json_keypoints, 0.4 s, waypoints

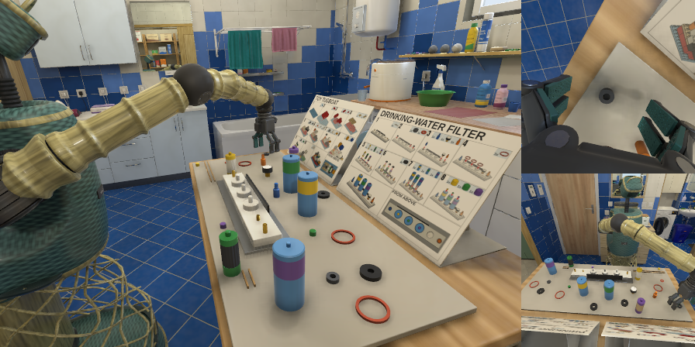R 835 293 40, 1 0 -100, 34 -94 0, 112. Base. Camera 495 -935 431, 23 90 -37, 96 -26 -5
{"arm": {"points": [834.4, 293.0, 159.6, 812.7, 355.3, 39.5, 857.9, 231.3, 39.6]}, "base": [0.0, 0.0, 0.000]}

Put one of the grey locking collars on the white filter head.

{"arm": {"points": [835.0, 295.0, 153.8, 819.8, 339.6, 33.8, 852.1, 251.1, 33.8]}, "base": [0.1, 0.0, 0.000]}
